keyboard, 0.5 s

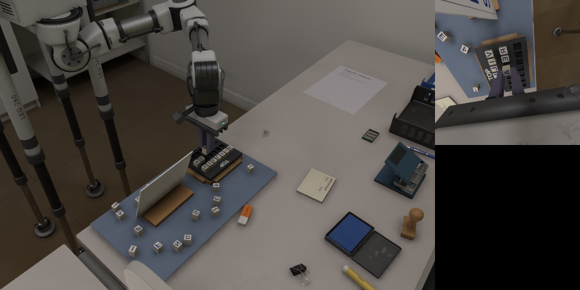R -25 661 762, 0 100 0, -76 0 65, 15. Camera 1494, 0 65 76, 100 -1 0

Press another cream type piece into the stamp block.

> f7 x15
